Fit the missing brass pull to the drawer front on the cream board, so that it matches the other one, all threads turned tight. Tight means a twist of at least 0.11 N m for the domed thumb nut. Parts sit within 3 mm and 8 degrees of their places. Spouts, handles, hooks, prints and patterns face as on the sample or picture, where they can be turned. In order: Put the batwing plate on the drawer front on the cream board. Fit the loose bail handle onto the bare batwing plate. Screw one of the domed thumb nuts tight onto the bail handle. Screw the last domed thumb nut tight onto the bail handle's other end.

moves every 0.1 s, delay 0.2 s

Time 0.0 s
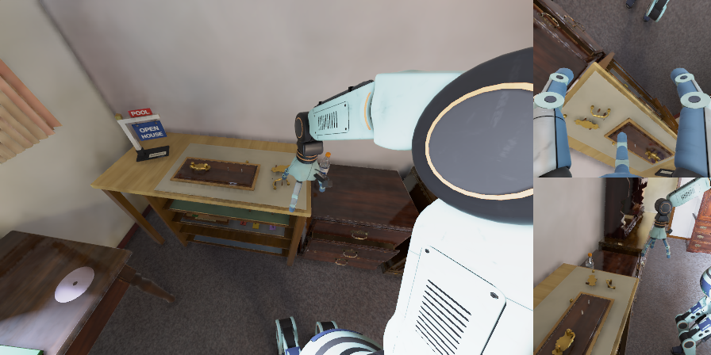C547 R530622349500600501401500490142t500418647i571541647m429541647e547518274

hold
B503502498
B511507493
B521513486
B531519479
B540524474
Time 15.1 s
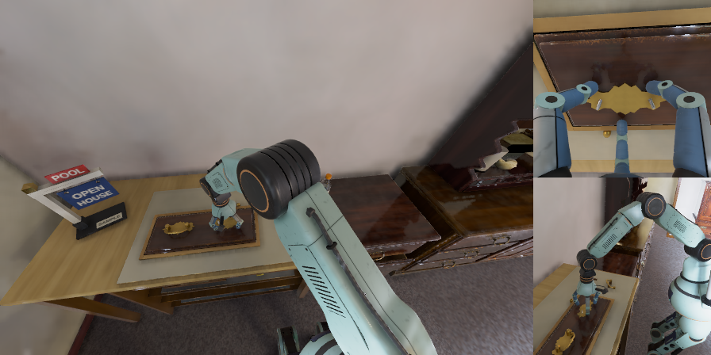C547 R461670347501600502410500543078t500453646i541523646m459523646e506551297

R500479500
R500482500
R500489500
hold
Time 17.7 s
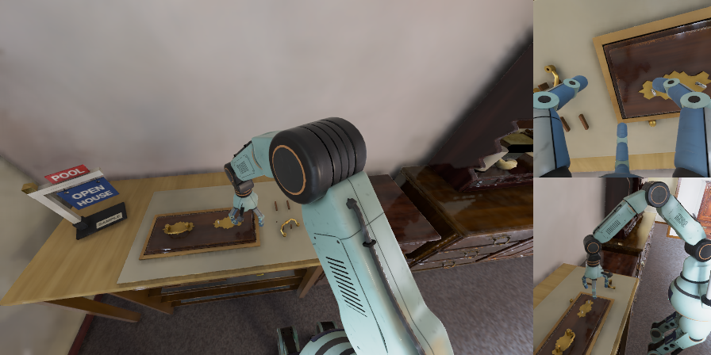C547 R489662348506600493421509560093t500440647i545526647m456526647e522541298

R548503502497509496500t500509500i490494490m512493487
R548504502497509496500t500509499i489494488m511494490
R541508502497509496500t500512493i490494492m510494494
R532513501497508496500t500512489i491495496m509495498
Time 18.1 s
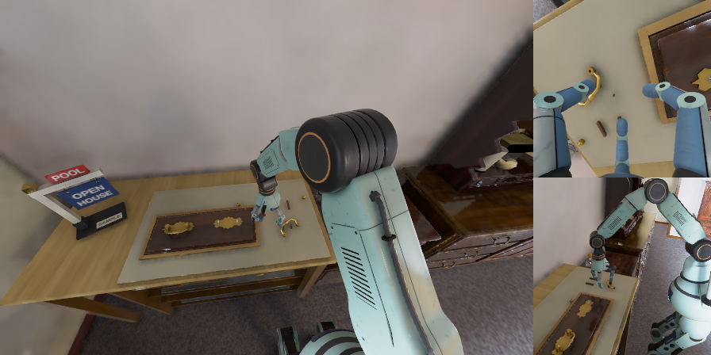C547 R511663348510599487431516570063t500452647i532518639m471517636e531539300

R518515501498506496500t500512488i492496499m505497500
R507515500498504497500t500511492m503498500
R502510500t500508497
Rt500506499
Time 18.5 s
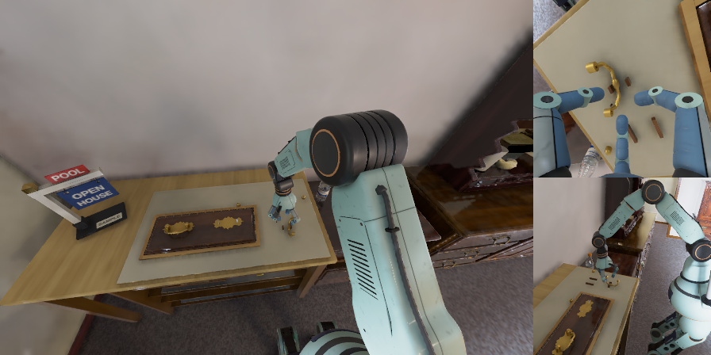C547 R523669349513598482440522577037t500468635i521512633m480512633e533544305

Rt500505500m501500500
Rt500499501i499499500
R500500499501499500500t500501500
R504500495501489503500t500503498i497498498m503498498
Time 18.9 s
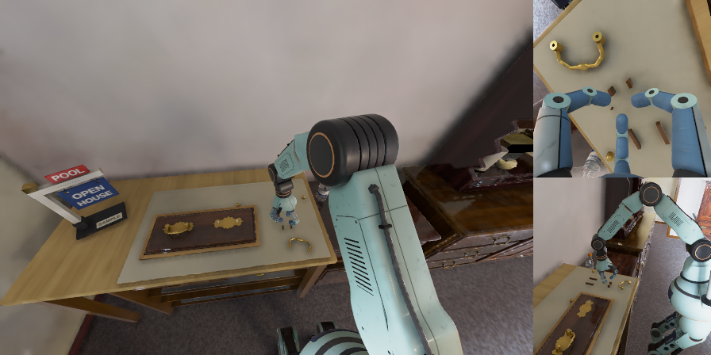C547 R523670349514597481440523577030t500476633i519511633m481511633e533544305

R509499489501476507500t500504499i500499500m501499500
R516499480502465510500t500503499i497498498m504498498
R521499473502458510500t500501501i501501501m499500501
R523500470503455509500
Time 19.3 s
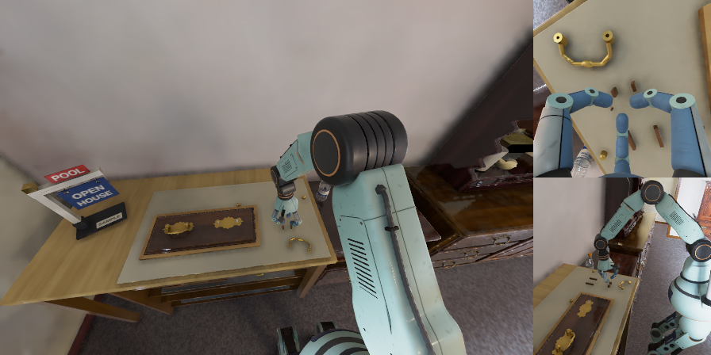C547 R526670345511598486422517560025t500478632i517510632m482510632e536539301

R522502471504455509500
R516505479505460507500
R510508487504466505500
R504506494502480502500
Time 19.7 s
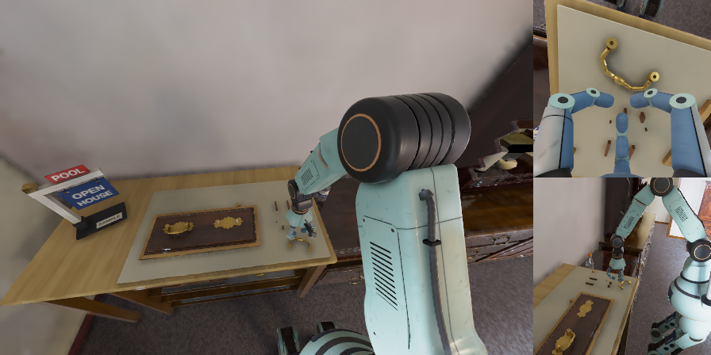C547 R535671333503600497400503499026t500479633i518511633m482510633e543531294

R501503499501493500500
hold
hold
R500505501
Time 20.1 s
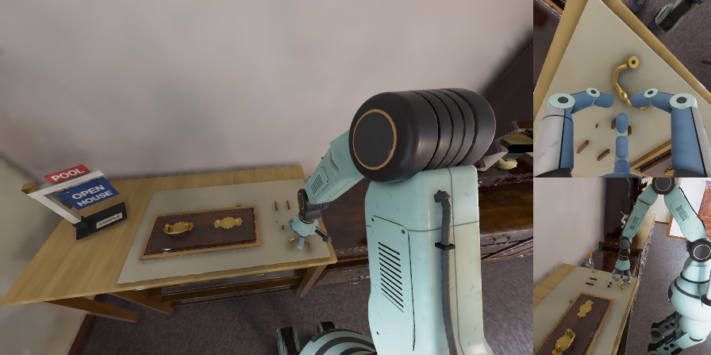C547 R537673331500600501403500474026t500479633i518511633m482510633e543531294

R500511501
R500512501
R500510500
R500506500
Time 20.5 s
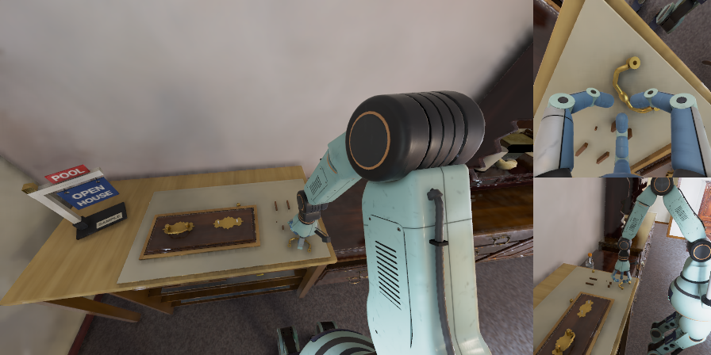C547 R537676331500600500403500474026t500479633i518511633m482510633e543534297

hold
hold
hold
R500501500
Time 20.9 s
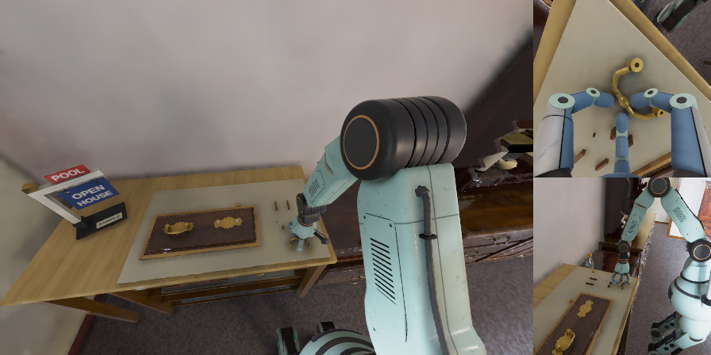C547 R537678331500600501403501474026t500479633i518511633m482510633e543535298

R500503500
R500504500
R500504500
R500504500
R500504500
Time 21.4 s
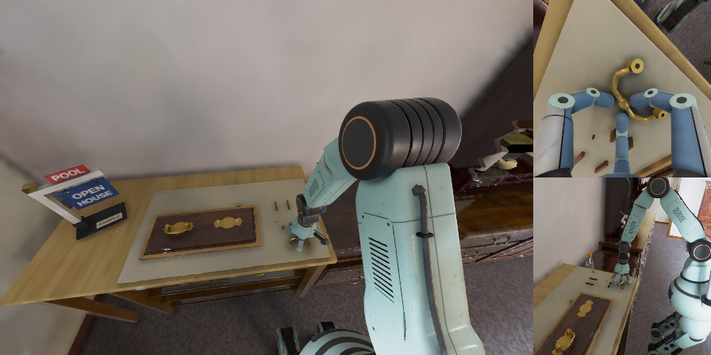C547 R537680331500600500403501474026t500479633i518511633m482510633e543536299

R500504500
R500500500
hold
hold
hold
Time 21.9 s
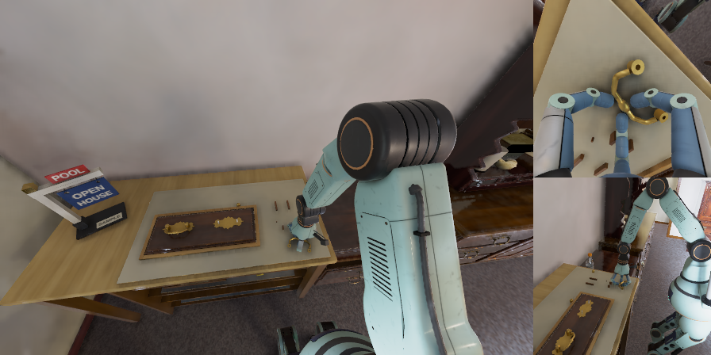C547 R537680331500600501403501474026t500479633i518511633m482510633e542536300

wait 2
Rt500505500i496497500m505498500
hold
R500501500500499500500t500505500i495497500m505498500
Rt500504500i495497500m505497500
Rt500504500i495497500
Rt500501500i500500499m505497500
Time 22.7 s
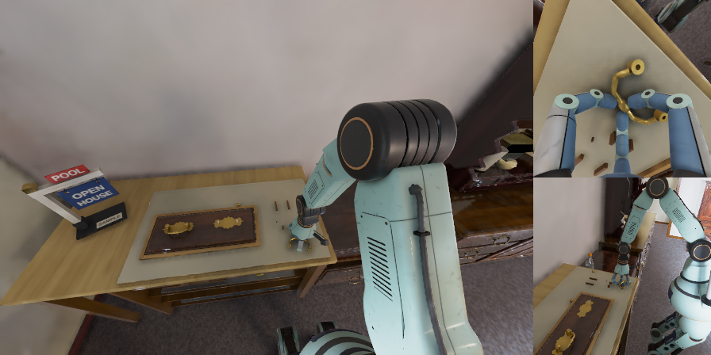C547 R537680331500600500404500474016t500484633i514508633m486508633e542536300

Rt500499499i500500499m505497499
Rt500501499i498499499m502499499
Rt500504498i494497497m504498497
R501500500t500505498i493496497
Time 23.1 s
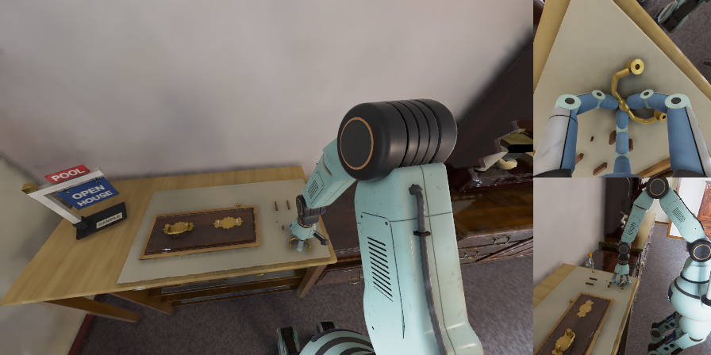C547 R536680331500600501404500474013t500485633i514508633m489506633e542536300

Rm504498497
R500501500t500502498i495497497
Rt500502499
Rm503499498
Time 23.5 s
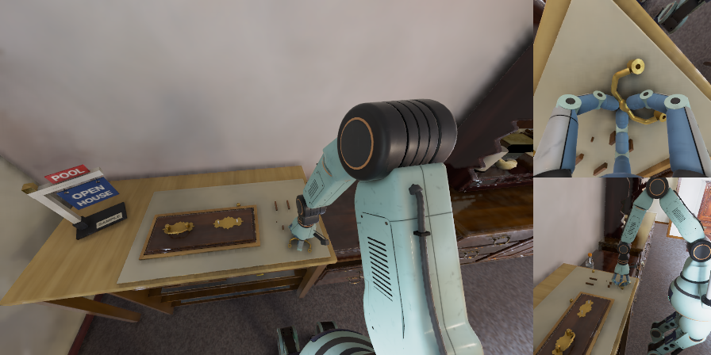C547 R537680331500600500404500474011t500487632i513508633m490506632e542536300

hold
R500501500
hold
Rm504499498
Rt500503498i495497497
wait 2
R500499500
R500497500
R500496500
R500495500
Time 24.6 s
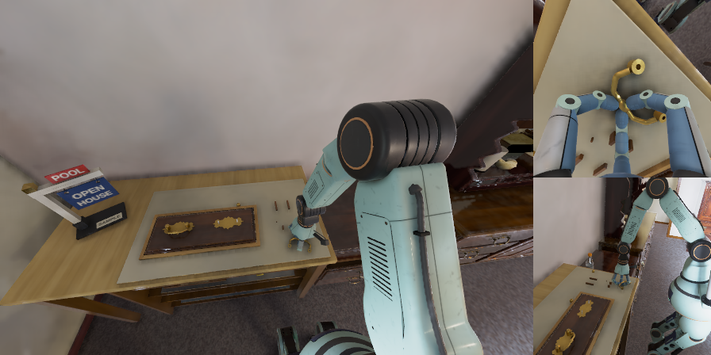C547 R537680331500600500404500474011t500487632i513508633m489505632e542536300

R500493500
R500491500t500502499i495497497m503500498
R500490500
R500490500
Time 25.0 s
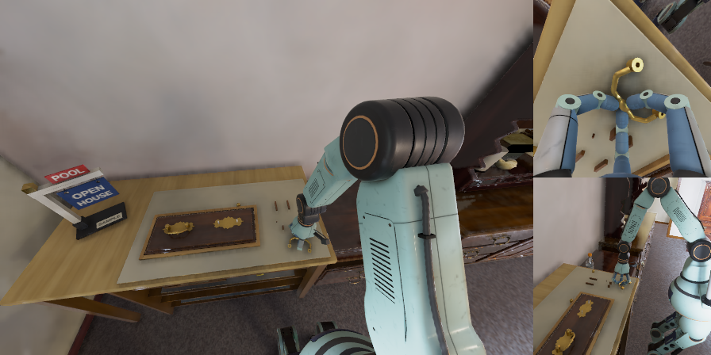C547 R537678331500600501404501474011t500487632i513508633m490506632e543534298

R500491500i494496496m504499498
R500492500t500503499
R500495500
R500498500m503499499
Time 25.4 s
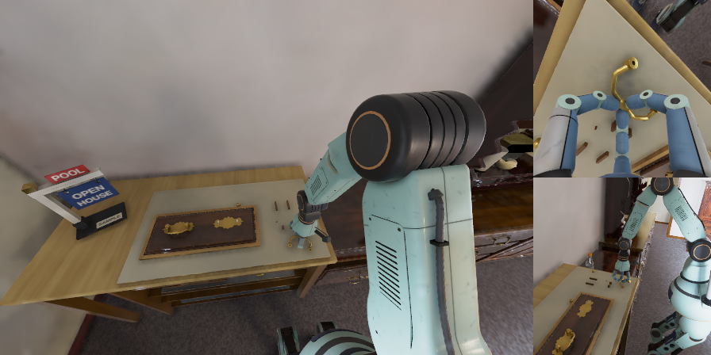C547 R537674331500600501404501474010t500487632i513508633m490506632e543532295

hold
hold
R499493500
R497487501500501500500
